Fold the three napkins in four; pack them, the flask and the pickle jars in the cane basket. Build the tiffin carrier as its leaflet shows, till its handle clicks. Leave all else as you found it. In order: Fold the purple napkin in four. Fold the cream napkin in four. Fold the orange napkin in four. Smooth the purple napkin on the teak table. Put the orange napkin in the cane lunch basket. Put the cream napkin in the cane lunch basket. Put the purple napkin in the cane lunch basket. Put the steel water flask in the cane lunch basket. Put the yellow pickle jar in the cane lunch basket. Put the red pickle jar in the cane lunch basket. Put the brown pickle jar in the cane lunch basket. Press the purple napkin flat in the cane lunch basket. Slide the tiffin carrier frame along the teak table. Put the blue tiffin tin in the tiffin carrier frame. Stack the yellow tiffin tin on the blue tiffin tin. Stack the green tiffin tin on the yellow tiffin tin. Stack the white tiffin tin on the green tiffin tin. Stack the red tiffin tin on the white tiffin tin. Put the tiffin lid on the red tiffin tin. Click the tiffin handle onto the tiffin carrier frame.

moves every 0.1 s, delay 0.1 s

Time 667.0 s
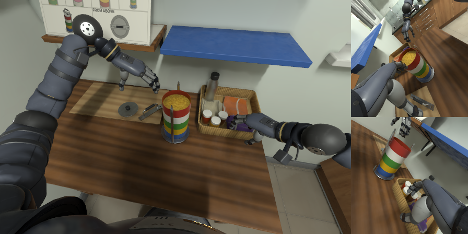C552 R563610316486597520446476580059t515510625i524584626m507584626r490540566l479539560e639557231 L462586349500600500400500504096t515519619i521387620m504387621r488387618l472390598e398580302 E508552

L474523511500489500500t500495502i500501500m500501500r500502502
L478529511500489501500t500502499i500501501m500501501r500503502l500506504
L479530512500489501500t500497502i500508503m500509502r500509502l500509505
L480531512500489500500t500492503i500510504r500513502l500509505
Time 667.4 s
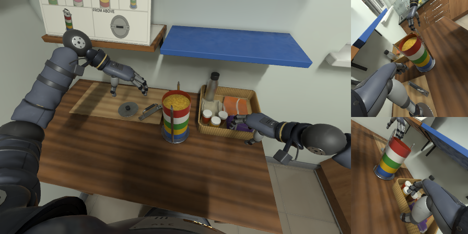C552 R563610315486597520446476581059t515510625i524584626m507584626r490540566l479539560e639557231 L452597355500600500401500487096t515517621i521391623m504391624r488392621l472396603e392583294 E508552

L481531511500489500500t500489504i500512503m500510502r500511501l500507504
L481529511500489500500t500490502i500508501m500511500r500510500l500503502
L481528511501489500500i500509500r500507500
L483527512501490500500t500495500i500509500m500510500l501507503
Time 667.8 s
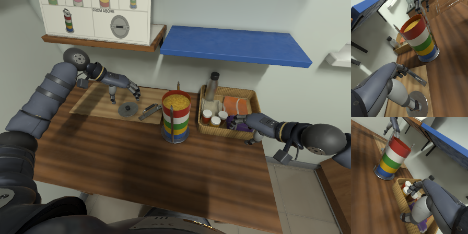C552 R563610315486597520446476581059t515510625i524584626m507584626r490540566l479539560e639557231 L443610360500600500404500471084t515504624i521405626m504406625r488406622l472403606e388586288 E508552

L485526514500490500500t500489500m500505500r500505500l500507503
L488524517500490500500t500488500i500504500m500505500r500505500l500505502
L491523518500491501500t500488500i500504500m500505500l500505501
L492521518501492501500t500496500i500504500m500505500r499505500l500505501
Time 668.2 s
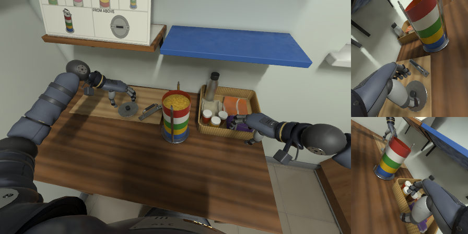C552 R563610316486597520446476581059t515510625i524584626m507584626r490540566l479539560e639557231 L438621367500600499410499457065t515492624i521413626m504413625r488412622l472410609e389589287 E508552

L493519517501492500500t500496500i500504500m500505500r499505500l500504500
L493517515500493500500t500496500i500504500m500505500r500505500l500500499
L493515513500494500500i500504500r500505500l499497498
L496509508501496500500t500492500i500504500r500503500l499500498
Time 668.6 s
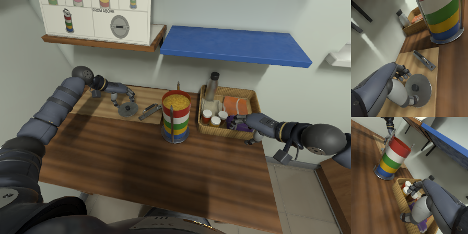C552 R563610315486597520446476581059t515510625i524584626m507584626r490540566l479539560e639557231 L435629373500600499415500448054t515487624i521418626m504419625r487417622l473418611e392592289 E508552

Lt500499500i500502500l499495498
Lt500490499i500505500m500503500l499500498
Lt500503500i500500499m499500500l500500499
Lt500502500i500501500m500501500r500501500l500503500
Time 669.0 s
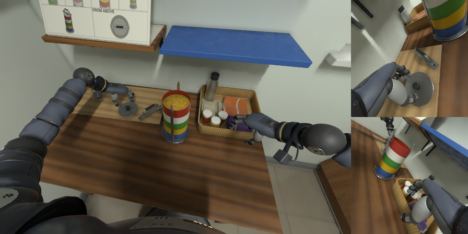C552 R563610316486597520446476580059t515510625i524584626m507584626r490540566l479539560e639557231 L434630374500600500415500447044t515481624i521422625m504421625r487419622l472416609e392592288 E508552

L500502500i500499500
L500504500t500501500i500501500m500502500r500502500l500502500
L500506500l500502500
L501507500t500498500i500502500m500502500r500503500l500503500
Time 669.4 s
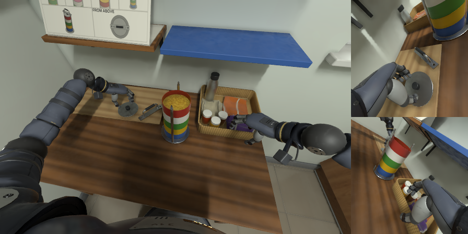C552 R563610316486597520446476581059t515510625i524584626m507584626r490540566l479539560e639557231 L434631374500600500415500447048t515485624i521422625m504422625r487421622l472419609e393592288 E508552

L501508499t500495500i500502500
L501508499t500497500i500503500m500502500r500503500l500503500
L500507500t500495500i500503500
L500507500t500499500m500503500r500502500l500502500
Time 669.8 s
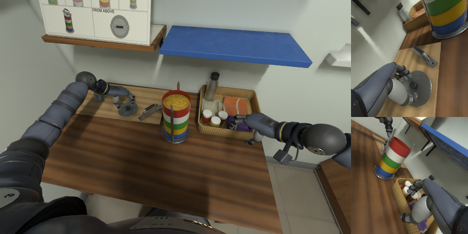C552 R563610316486597520446476581059t515510625i524584626m507584626r490540566l479539560e639557231 L435635374500600500415500447042t515481624i521425625m504424625r487424622l472422609e393594288 E508552

L500506500t500495499i500502500m500501500
L501505500t500501500i500501500m500501500r500501500
hold
L500501500
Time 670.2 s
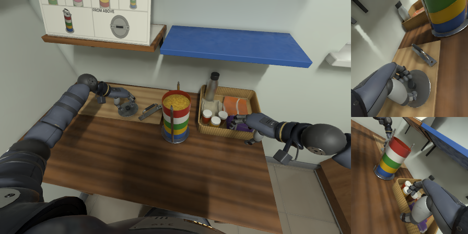C552 R563610315486597520446476581059t515510625i524584626m507584626r490540566l479539560e639557231 L435637374500600500415500447039t515480624i521426625m504425625r487425622l472423609e394594288 E508552

Lt500501500r500502500l500502500
Lt500494499i500502500m500501500
Lt500498500m500502500r500502500
Lt500493499i500503500
Lt500499500m500503500r500504500l500503500
Lt500497500i500504500m500505500r500505500l500505500
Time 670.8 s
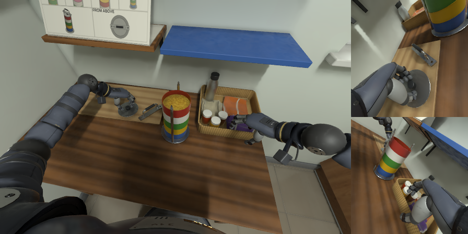C552 R563610316486597520446476581059t515510625i524584626m507584626r490540566l479539560e639557231 L435637374500600500415500447032t515475624i521429625m504427625r487428622l472425609e394594288 E508552

Lt500498501i500504500r500505500l500505500
Li500504500m500505500r500505500l500505500
Lt500497500i500504500m500505500r500505500l500505500
Lt500495500i500504500m500505500r500505500l500505500
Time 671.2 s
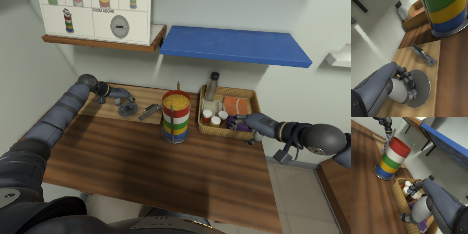C552 R563610315486597520446476581059t515510625i524584626m507584626r490540566l479539560e639557231 L435637374500600500415500447025t515473625i521434625m504433625r487434622l472432609e394594288 E508552

Li500505500m500505500r500505500l500505500
Lt500496500i500505500m500505500r500505500l501505500
Lt500501500i501500500m500505500r500505500l501505500
Lt500495499i500502500m500500499
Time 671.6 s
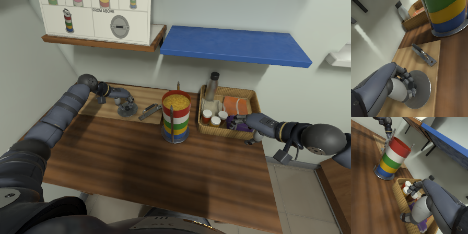C552 R563610316486597520446476581059t515510625i524584626m507584626r490540566l479539560e639557231 L435637374500600500415500447019t515471625i521437626m504438626r487440622l472437609e394594288 E508552

Lt501487496i500505498m500501499
Lt501483495i499508498m500501499
Lt501486496m500504499
Li499509497m500505498r500501500l500501500
Lt501487496
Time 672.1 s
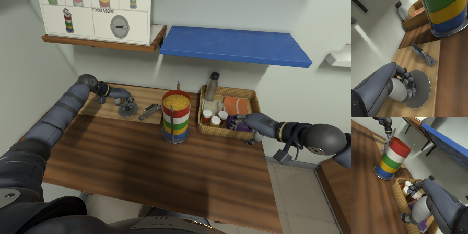C552 R563610315486597520446476581059t515510625i524584626m507584626r490540566l479539560e639557231 L435637374500600500415500447016t515468624i521437626m504437625r487442622l473440609e394594288 E508552

Lt501486496
hold
Li500509497
Lt501485495
Li500510497m501505498
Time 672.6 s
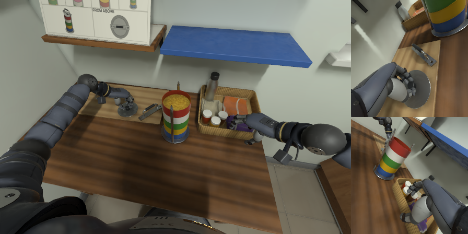C552 R563610316486597520446476581059t515510625i524584626m507584626r490540566l479539560e639557231 L435637374500600500415500447016t515468624i521437625m504438625r487443622l473441609e394594288 E508552

Lt501484495
hold
hold
L500497500t501483495i499510497m500506498
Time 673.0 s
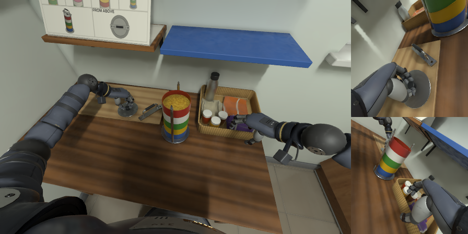C552 R563610315486597520446476581059t515510625i524584626m507584626r490540566l479539560e639557231 L435637374500600500415500447016t515468624i522437625m504438625r487443622l473441609e394594288 E508552

L500494500
L500492500i499511497
L500492499t501483494
L500492497500501500500t501482494i499512496
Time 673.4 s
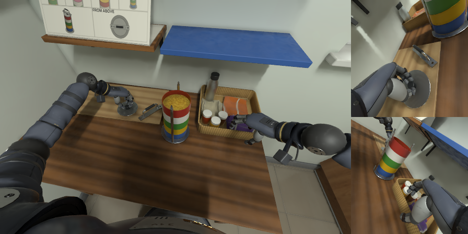C552 R563610315486597520446476581059t515510625i524584626m507584626r490540566l479539560e639557231 L435634374500600500415500447016t515468624i522437626m504437625r487443622l473441609e393593288 E508552

L500492495499503500500
L500493495499503500500
L500494495500502500500
L500494496500502500500
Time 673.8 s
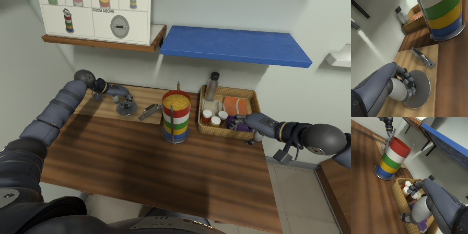C552 R563610315486597520446476581059t515510625i524584626m507584626r490540566l479539560e639557231 L435631372500600500414500450015t515468624i522437626m504437625r487443622l473441609e392592287 E508552

L500495496500502500500
hold
L500499499
hold
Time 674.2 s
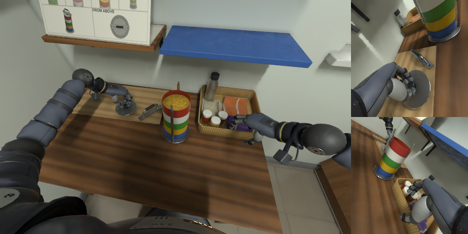C552 R563610315486597520446476581059t515510625i524584626m507584626r490540566l479539560e639557231 L435630371500600500413500451015t515468624i522437626m504437625r487443622l473441609e391592287 E508552

hold
L502494496500502499500
L503488492500504499500
L504485489500506500500
L505484488500506500500t502483494m501507497
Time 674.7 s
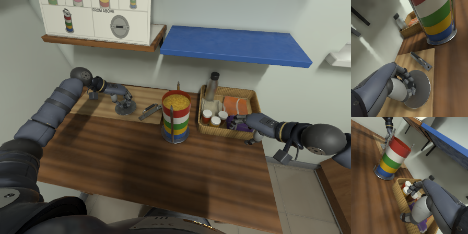C552 R563610315486597520446476581059t515510625i524584626m507584626r490540566l479539560e639557231 L436626368500600500410500456015t515468624i522437625m504437625r487443622l473441609e390591286 E508552

L505482488500506500500
L505481487500507500500
L505480486500508500500
L506479486500508500500
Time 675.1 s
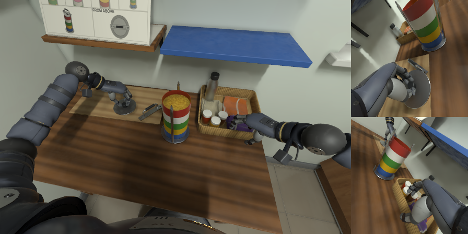C552 R563610315486597520446476581059t515510625i524584626m507584626r490540566l479539560e639557231 L438618362500600500406500466015t515468624i522437625m504437625r487443622l473441609e388588286 E508552

L509478488500508500500
L512477491499508500500
L514476493499508500500
L515476493500508499500
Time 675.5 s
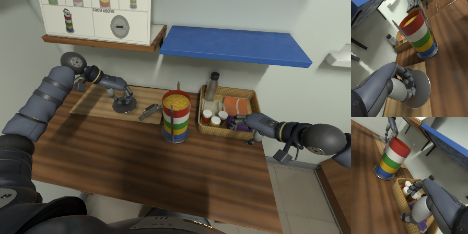C552 R563610316486597520446476581059t515510625i524584626m507584626r490540566l479539560e639557231 L443608358500600500403500477015t515468624i522437625m504437625r487443622l473441609e388586289 E508552

L514475492500508499500
L513475492500508500500
L514475492500508500500
L515475492500509500500
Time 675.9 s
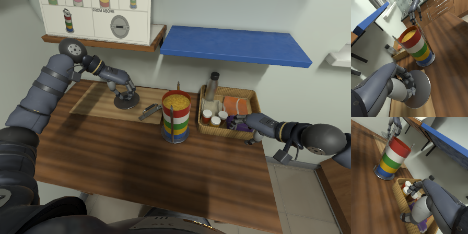C552 R563610316486597520446476581059t515510625i524584626m507584626r490540566l479539560e639557231 L449597355500600500401500489015t515468624i522437625m504437625r487443622l473441609e391583294 E508552

L515475492500509500500
L515477492500508500500
L518481493499508500500
L521484494499507500500
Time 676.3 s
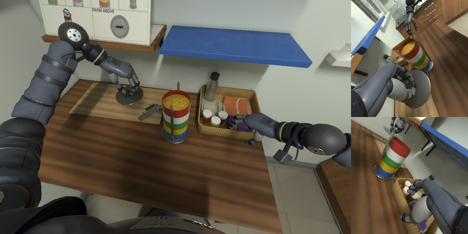C552 R563610316486597520446476581059t515510625i524584626m507584626r490540566l479539560e639557231 L456587351500600500400500503015t515468624i522437625m504437625r487443622l473441609e396580300 E508552

L523486495500507500500
L523487494500507500500e512493513
L521487494500506500500e508489511
L520488495500506499500e506487510
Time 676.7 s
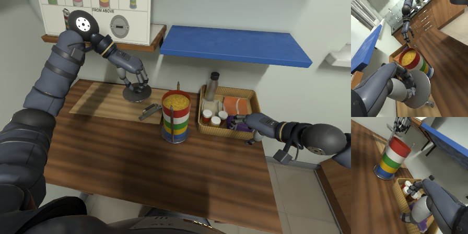C552 R563610315486597520446476581059t515510625i524584626m507584626r490540566l479539560e639557231 L466582349500600500401500513015t515468624i522437625m504437625r487443622l473441609e401577305 E508552

L519491496500505499500e508491509
L519494496500504500500
L518496496500503500500
L516497496500502500500t503482494
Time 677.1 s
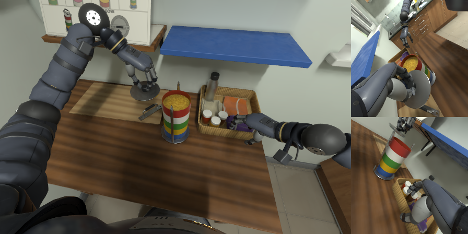C552 R563610315486597520446476581059t515510625i524584626m507584626r490540566l479539560e639557231 L474579347500600500402500519015t515468624i522437625m504437625r487443622l473441609e405575309 E508552

L509499498
hold
hold
hold
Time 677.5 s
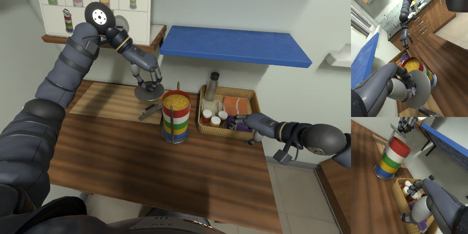C552 R563610315486597520446476581059t515510625i524584626m507584626r490540566l479539560e639557231 L476579347500600500402500520015t516468624i522437625m504438625r487443622l473441609e407575310 E508552

L505499498
L510499497
L513499497
L514499497
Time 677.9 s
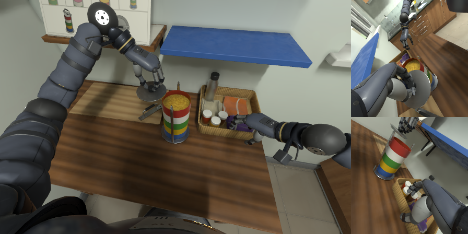C552 R563610315486597520446476581059t515510625i524584626m507584626r490540566l479539560e639557231 L480579346500600500402500520015t516468624i522437625m504438625r487443622l473441609e409575311 E508552

L515500497500500501500
L516500496
L517500496
L518500496
